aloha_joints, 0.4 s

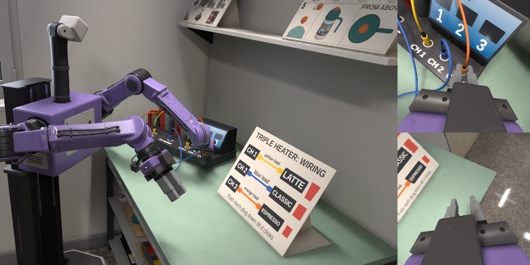R joints 125 57 65 95 56 74 -149, 658 -328 189, 68 -11 -73, -16 -99 0, 30. L joints 131 -16 0 77 -15 -86 149, 575 299 73, -5 77 -63, 100 7 1, 14. Torso joints 628. Base. Camera 955 -1203 688, -26 91 -32, 95 29 6
[2.280, -0.284, -0.006, 1.344, -0.261, -1.509, 2.608, 0.14, 2.176, 0.986, 1.126, 1.660, 0.972, 1.286, -2.606, 0.32, 0.628, 0.000, 0.000, 0.000]

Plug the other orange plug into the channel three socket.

[2.282, -0.287, -0.007, 1.343, -0.260, -1.514, 2.610, 0.31, 2.176, 0.988, 1.126, 1.663, 0.971, 1.286, -2.605, 0.32, 0.629, 0.000, 0.000, 0.001]
